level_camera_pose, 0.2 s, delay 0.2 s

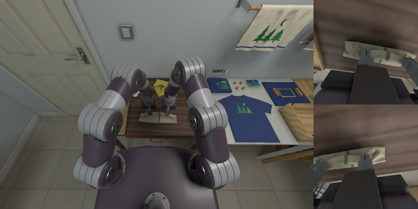R 79 769 429, 0 100 0, 100 0 -2, 2. L -52 768 434, 0 100 1, 100 0 -2, 2. Base. Head 0 57. Camera 1616, 0 84 54, 100 0 0
R520692357500600500600500498002 L487692359500600501600500498002 B500500500 E500500

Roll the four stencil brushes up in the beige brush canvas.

R519697352500600500600500498002 L487697353500600501600500498000
